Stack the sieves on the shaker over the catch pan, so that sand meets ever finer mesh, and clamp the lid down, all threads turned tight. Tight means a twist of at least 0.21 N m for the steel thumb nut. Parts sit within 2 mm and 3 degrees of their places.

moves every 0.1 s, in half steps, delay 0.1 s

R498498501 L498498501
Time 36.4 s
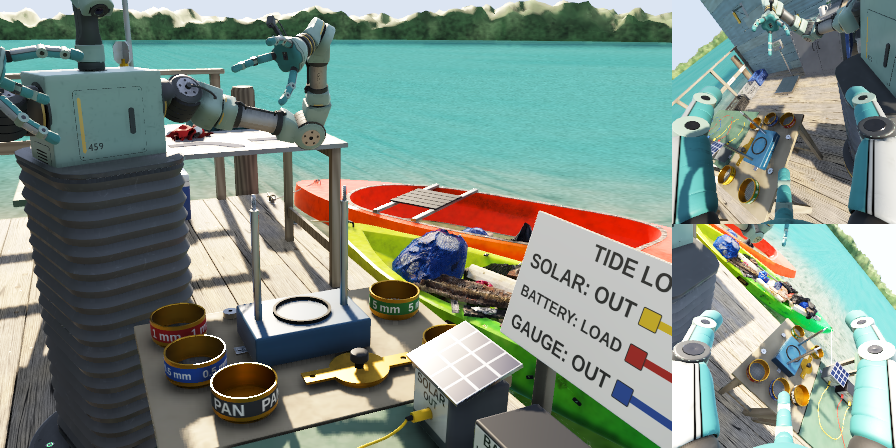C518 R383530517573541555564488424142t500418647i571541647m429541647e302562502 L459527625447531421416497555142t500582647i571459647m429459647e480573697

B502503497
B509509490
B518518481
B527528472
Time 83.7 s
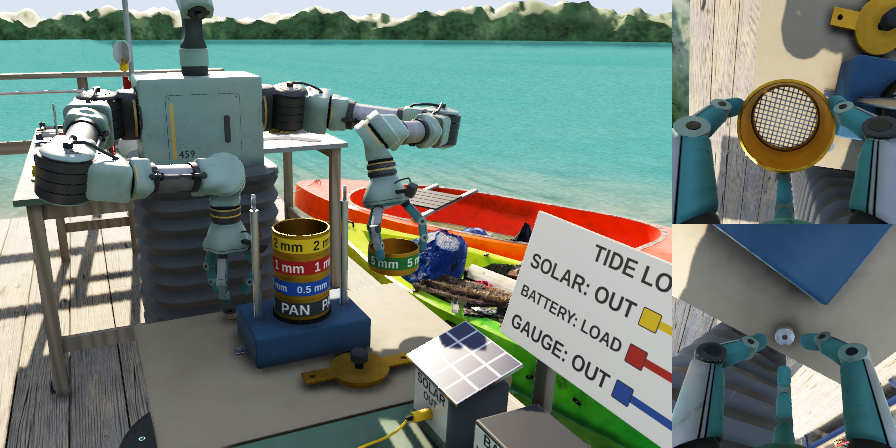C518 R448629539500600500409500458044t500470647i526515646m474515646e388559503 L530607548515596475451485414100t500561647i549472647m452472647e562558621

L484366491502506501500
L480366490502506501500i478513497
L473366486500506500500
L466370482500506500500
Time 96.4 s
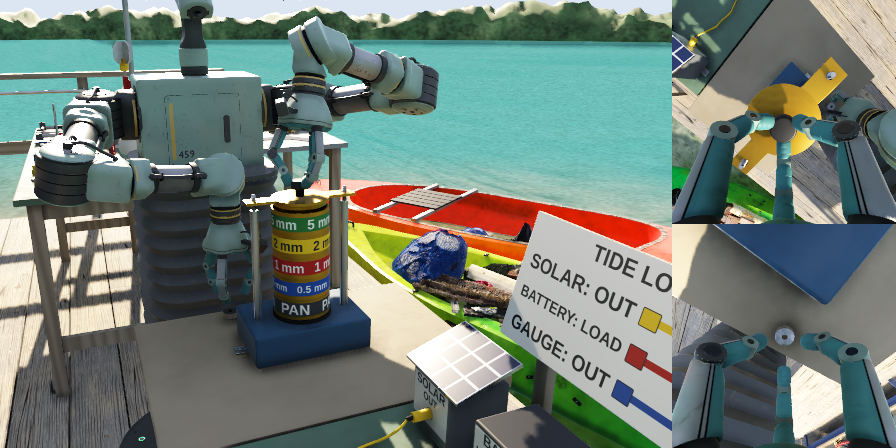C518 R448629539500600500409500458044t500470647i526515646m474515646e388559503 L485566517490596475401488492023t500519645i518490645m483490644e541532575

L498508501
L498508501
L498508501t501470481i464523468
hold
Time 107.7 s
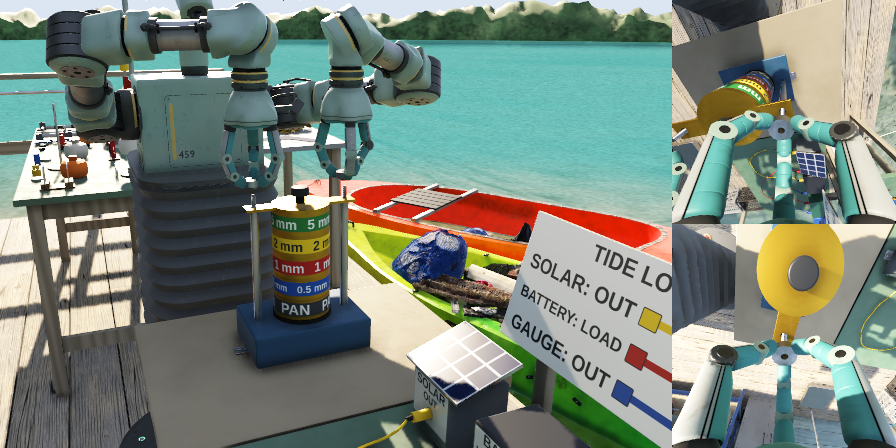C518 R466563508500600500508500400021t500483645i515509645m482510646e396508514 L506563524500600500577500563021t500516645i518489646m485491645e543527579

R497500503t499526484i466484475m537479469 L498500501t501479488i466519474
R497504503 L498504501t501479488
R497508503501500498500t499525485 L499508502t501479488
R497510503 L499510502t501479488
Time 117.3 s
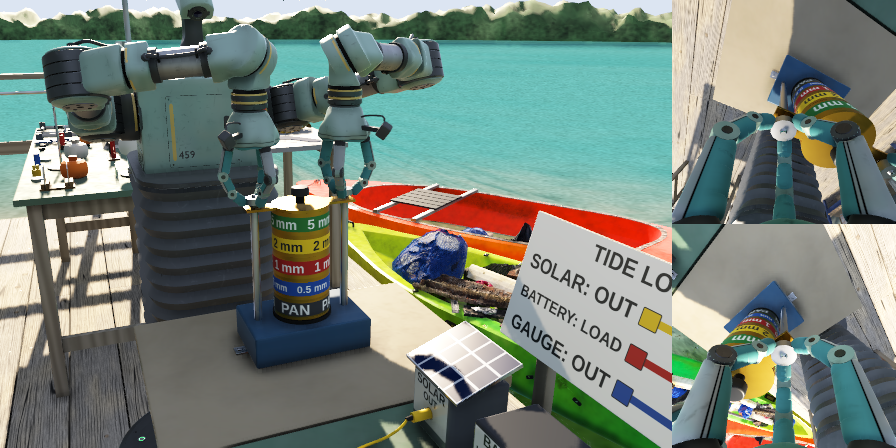C518 R466571508500600500439500579022t500481646i516509646m483509646e395521509 L505571524500600500469500405023t500520646i517490646m483491646e543520583

R497496503500628500500t500520489i473489482m525484483 L497494503500628500500
R497496503500626500500t500518491i475490485m522486485 L498496501500628500500
R497496503500626500500t500519490i474489484m524485484e510526494 L498496501500628500500
R497496503500628500500 L498494501498628499500
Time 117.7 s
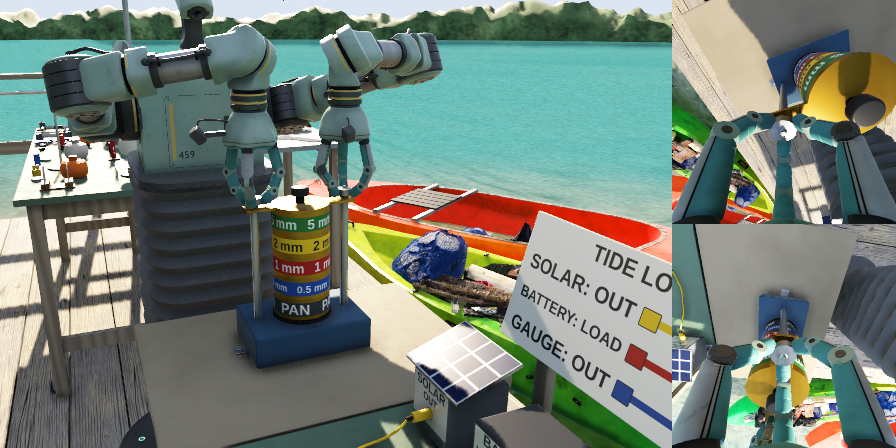C518 R465571508500600500511500599022t500481646i516509646m482509646e396524508 L505571524499600501412500453023t500519646i517490646m483491646e542517584

R497496503500628500500t500521489i473488482m526484482 L498494501498628499500
R497496503500628500500 L498496501500626500500
R497496503499628502500 L496496501500626500500
R498496501500628500500e513528498 L496496501500628500500t500485493i480514488m519507490
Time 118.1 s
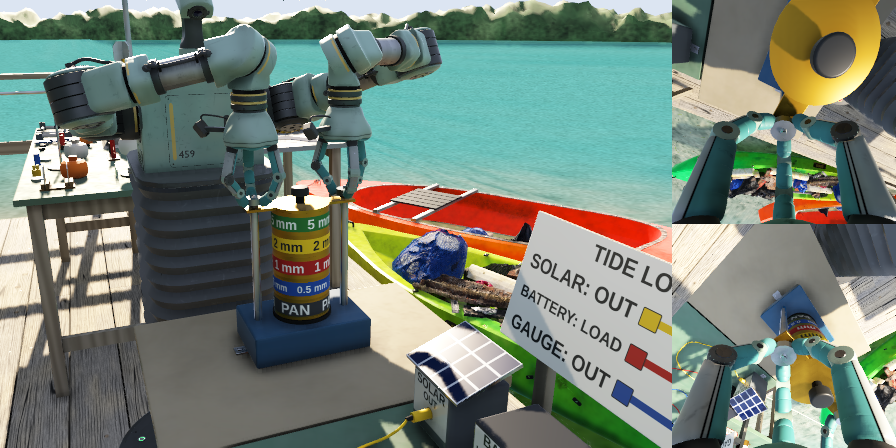C518 R465571508500600500578500563022t500481646i516510645m482509646e397528507 L505571524500600500404500528023t500519646i517490646m483491646e542514585

R498496501500624500500t500516493i479490488m521488488 L496494501500624500500t500490496i486509493m513504494
R498496501500606500500t500505498i492496497m507496497 L496494501500606500500t500497499i495503498m505501498
R498496501500578500500t500499500i501500500m499500500 L496494501500578500500t500501500i501500500m499500500
R498496501500526500500t500498500i501501500m498501500 L496496501500528500500t500502500i502499500m499499500
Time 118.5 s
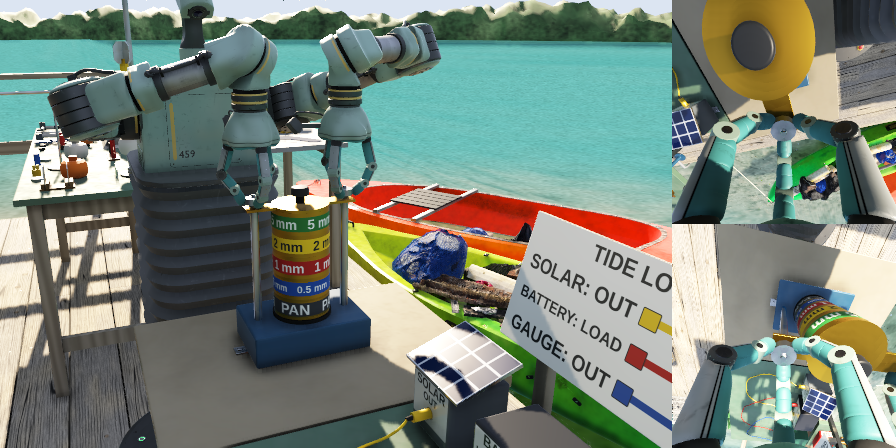C518 R466571508500600500600500498024t500480646i517510646m482509646e398533506 L505571524500600501445499583024t500520646i517489647m482490646e541513585

R498496501500474500500t500497500i502502500m497501500 L496496501500476500500t500503500i503499500m498498500
R496498501500422500500t500496499i502503499m497501499 L498498501500424500500t500504500i504498500m498497500
R496498501500390500500t500495500i505503500m496503500 L498498501500390500500t500505500i505497500m496496500
R496498501500372500500 L497498503500370500500t500504500i504498500e503520490
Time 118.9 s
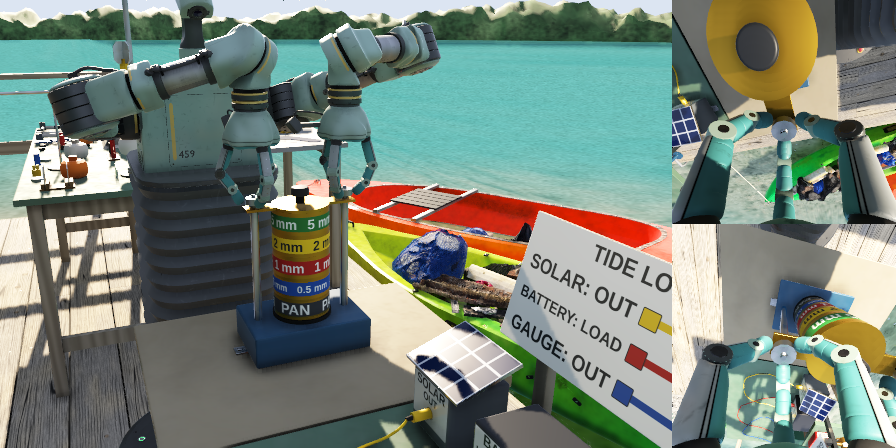C518 R465571508500600500599500516031t500476646i519512646m479511646e398532507 L505571524499600500431499573032t500524647i521488647m479488646e541512585

R497496503500366500500i504502501 L497498503500364500500
R497498503500364500500e499482504 L497498503500364500500
R498498501501364498500t500499500 L499498502500364500500t500501500m499500500
R498498501501364498500 L498496501500364500500
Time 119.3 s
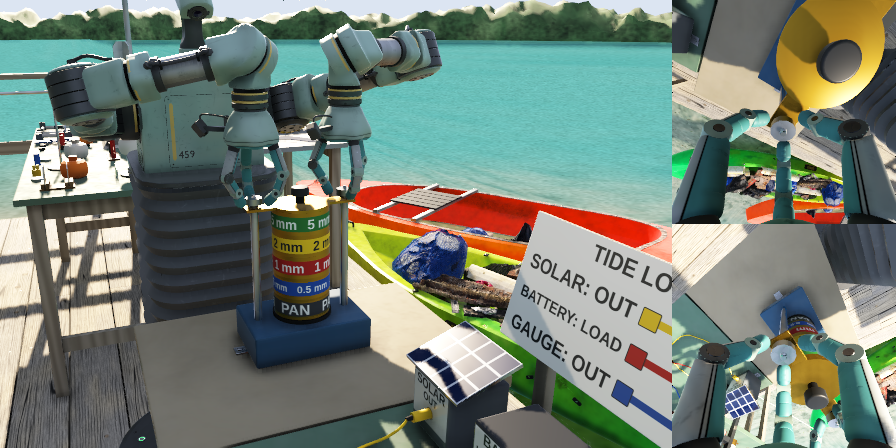C518 R465571508499600500557500582038t500473646i523514647m476513646e397527507 L505571524499600500400499500039t500527647i524486647m476486646e542515584

R498496501500364500500i501500500 L498498501500364500500
R498496501500364500500 L495498503500364500500
R497498503500364500500 L497498503500364500500
R498498501501364498500 L497498503500364500500
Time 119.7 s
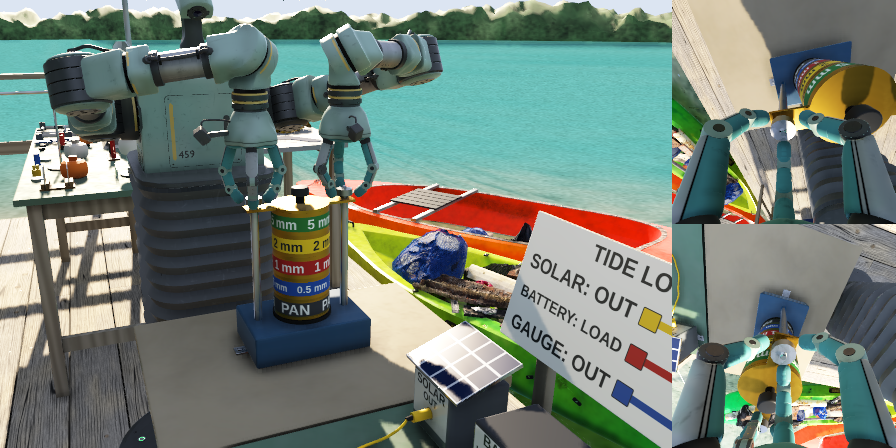C518 R466571508499600500478500598039t500472646i524514647m476513646e396523508 L505571524499600500432499427040t500528647i524486647m476486647e542518584

R496498501500364500500 L498496501500364500500
R496496501500366500500e499488504 L498496501500364500500
R496496501500366500500 L498498501500364500500e501526488
R497498503501364498500 L498498501500364500500
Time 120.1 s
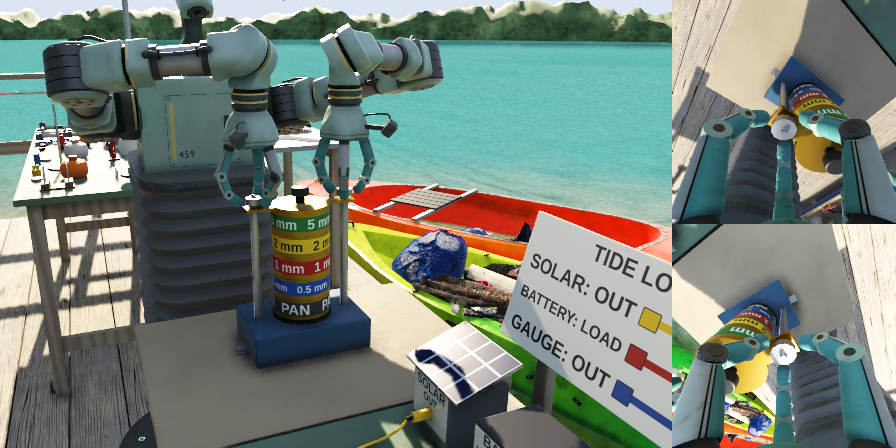C518 R465571508499600500414500550039t500472646i524514647m476513646e395519509 L505571524499600500508500400040t500528647i524486647m476486647e543520583

R498498501501364498500 L496498501500366500500
R497498503501364498500 L496496501500366500500
R498498501500368500500t500503500i496498500m503499500 L496496501500368500500t500496500i496502500m503502500
R498496501500386500500t500510500m508496500 L497498503500386500500t500490500m509505500
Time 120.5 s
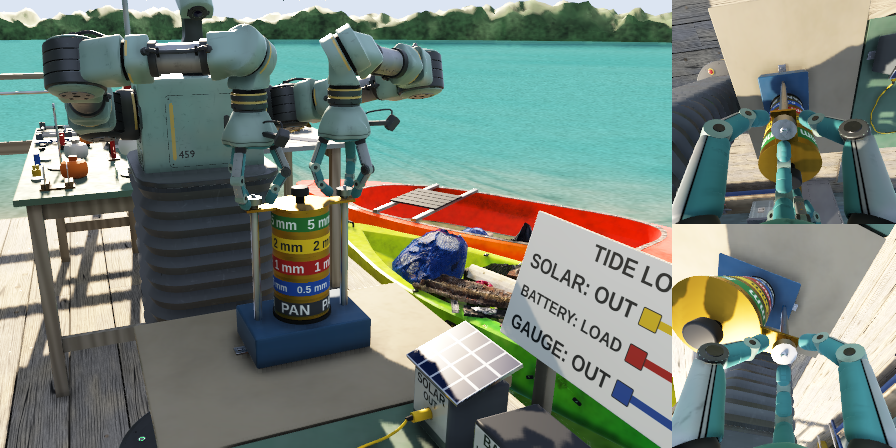C518 R465571508500600500404500471039t500472646i524514647m476513646e395517510 L505571524500600500578500437040t500528647i524486647m476486647e544525582

R498496501500412500500i496498500m504498500 L498498501500412500500t500495500i496503500m504502500
R498498501500448500500t500504500i496497500m504498500 L498498501500448500500t500495500i495503500m505503500
Rt500499500i496497500m503498500 Lt500501500m503502500
Rt500501500i498499500m501500500 Lt500494498i494503497m506504497
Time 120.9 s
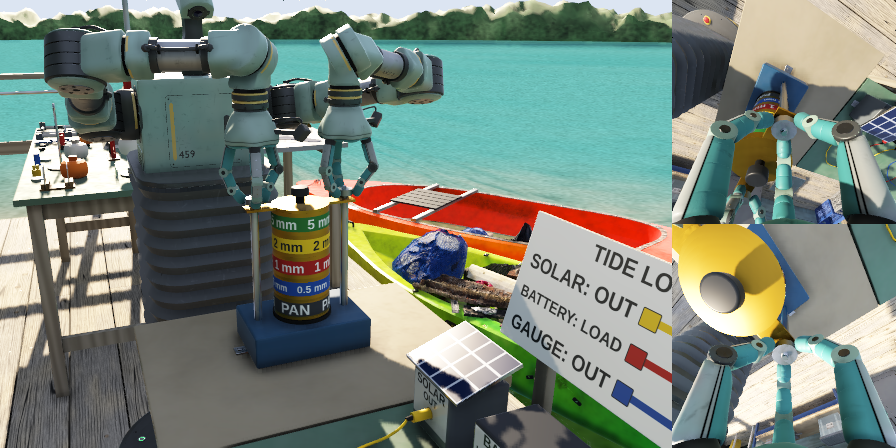C518 R466571508500600500429500429027t500479647i519511647m481511646e395515511 L505571524500600500598500482027t500522647i519489647m482489647e544527581

Rt500510496i490495495m510495495 Lt500487494i486508492m515509492
Rt500519491i480489488m520489488 Lt500480490i480511487m521512486
R495498503501504498500t500519491i479488488m521489488 L497496503500504500500t500482491i481510489m519511488
R495496503501522498500t500519491i479488487m522488487 L495496503500522500500m519511489
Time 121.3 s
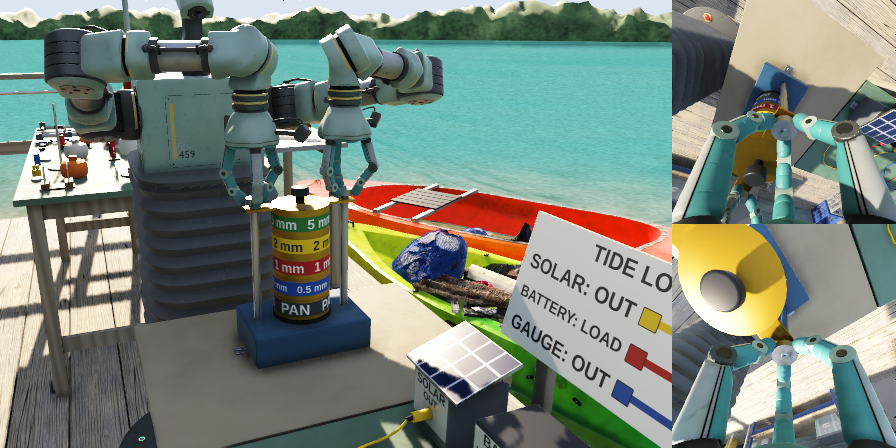C518 R466572508500600500430500428023t500481646i517510646m483509645e395515511 L505571524500600500599500483023t500520646i517491646m484491646e544527581

R496496501498548499500t500517491i480489488m520489488 L495494503501548498500t500482491i480512487m521512487
R496496501500584500500t500518491i478489487m520487488 L495496503501584498500t500479489i477514484m524513484
R496496501500612500500t500520489i476488485m522486485e505518495 L497496503500612500500i477515484m526512484
R496496501500630500500t500521489i475487484m523485484 L497496503500628500500t500477488i476516483m528513482
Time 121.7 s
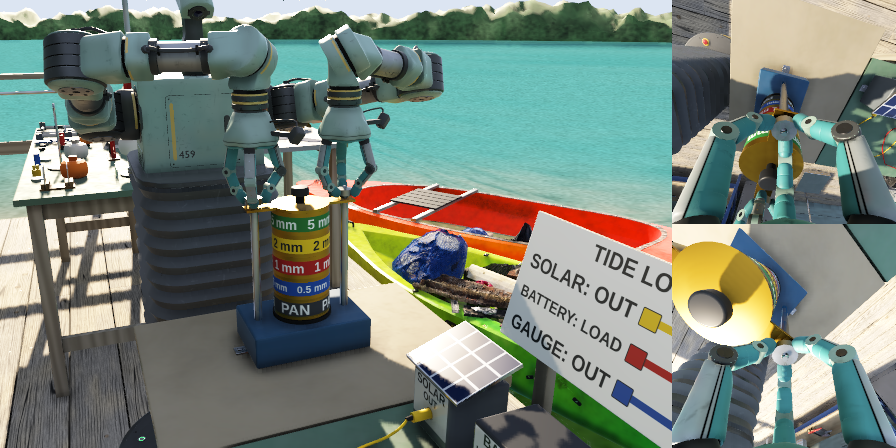C518 R466572508500600500411500455022t500481646i518509646m484510645e395515511 L505572524500600500587500451022t500520646i516490645m483492645e544526581

R495496503500634500500t500519491i477489487m521486487 L497494503500634500500t500477487i475517482m528513481
R495496503500636500500t500521489i475488485m523485485 L495494503500636500500t500477487m529513481
R495496503500636500500m523484484 L495494503500636500500
R495496503500636500500i475489485e508522494 L497494503500636500500
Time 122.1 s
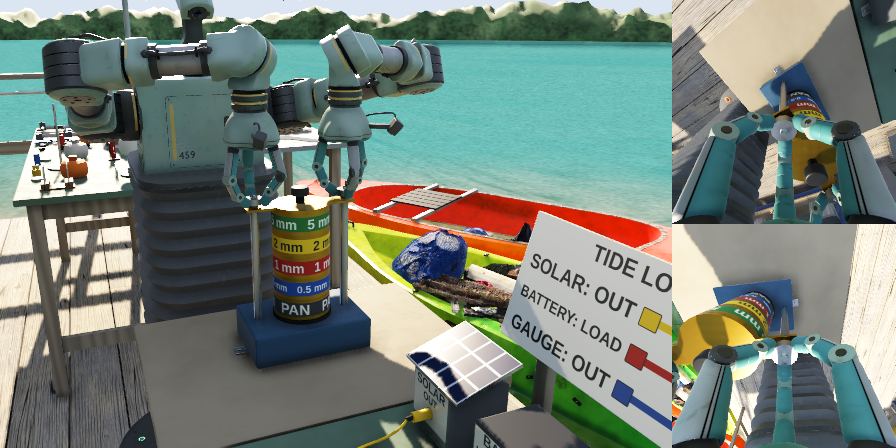C518 R466572508500600500406500534022t500481646i518508645m484510645e395518510 L505572524500600500525500403022t500519646i516490645m483492645e543522583

R495496503499636502500i475490485m522484485 L497494503498636499500
R495496505500636500500 L497494503500636500500
R495496505500636500500 L498494501500636500500
R495496505500636500500 L496494501501636498500
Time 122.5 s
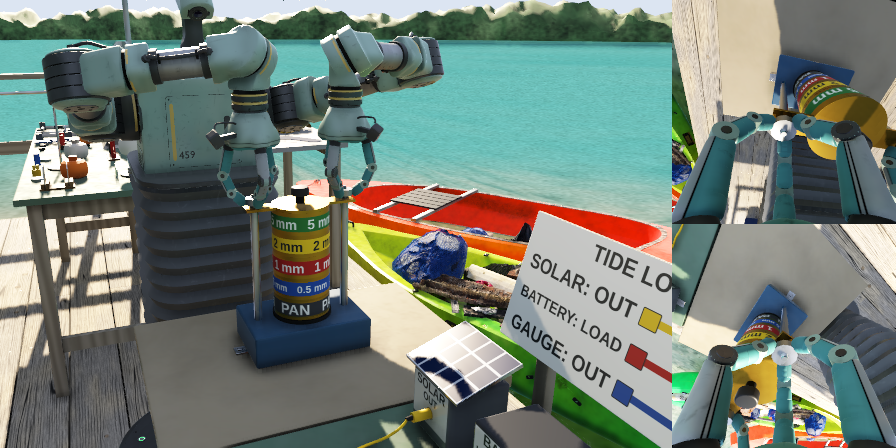C518 R466572508500600500461500592022t500481646i517508645m483510645e395522509 L505572524499600500446500416022t500519646i516490645m484492645e543519584

R496496505500636500500e512528495 L496494501498636499500
R496496505500636500500 L498494501498636499500i475518481m529513480
R496496505500636500500 L498494501500636500500
R497496503502636501500 L498494501500636500500
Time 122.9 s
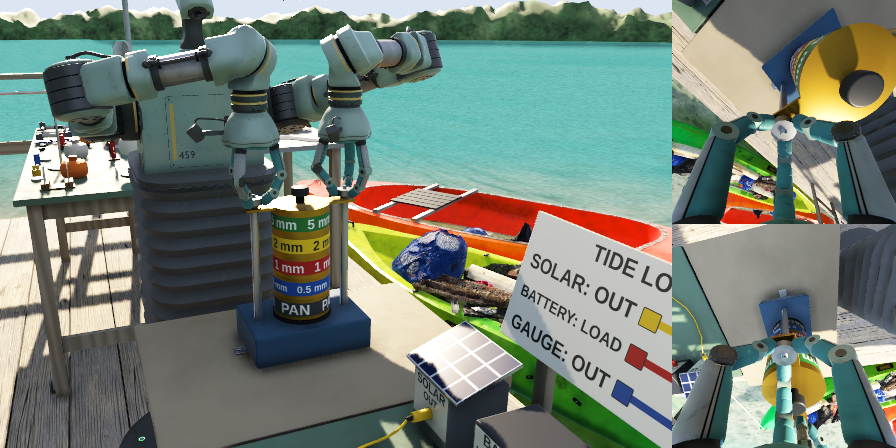C518 R465572508500600499541500591022t500481646i517508645m483510645e396526507 L505572524499600500402500482022t500519645i516490645m484491645e542516584

R497496503502636501500t500518490i479492488m520486487 L496494501500636500500
R497496503500636500500t500520490i477491487m521485486 L496494501500636500500
R497496503500632500500t500516492i481492490m517487489e511530497 L496494501500632500500t500482491i480515487m523510486
R497496503500614500500t500505498i493497497m506496497 L496494501500614500500t500494497i493505496m509504496
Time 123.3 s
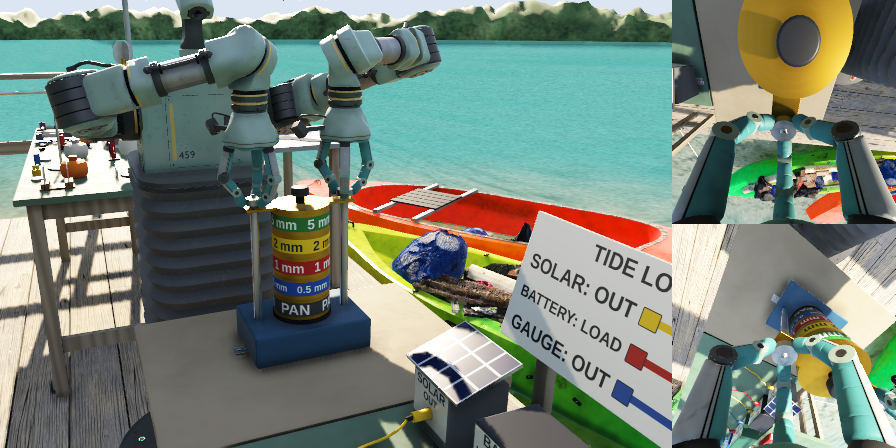C518 R465572508499600500595501532022t500481646i517509645m483509645e397530507 L505572524500600501420499560022t500519645i516490645m484491645e541514585

R497496503500584500500t500499500i501500500m500501500 L496494501500584500500t500501500i501500500m499500500
R497496503500530500500t500498500i502500500m499501500 L496496501500530500500t500502500i502499500m499499500
R497496503500476500500t500497500i502501500m498501500 L495496503500476500500t500503500i503499500m498498500
R498496501500422500500t500496500i503502500m497501500 L495498503500424500500t500503500i503498500m498498500
